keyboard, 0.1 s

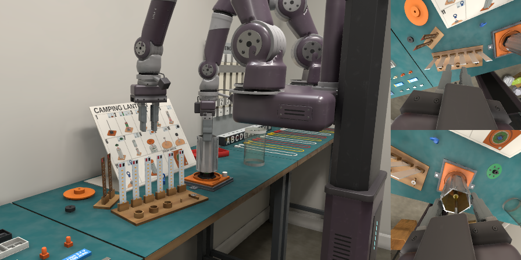R 47 238 1211, 1 100 0, 8 0 100, 71. L -134 181 1035, -1 100 0, 90 0 43, 23. Base. Camera 407, 0 18 98, 100 -2 0

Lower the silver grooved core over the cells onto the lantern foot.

R> x10
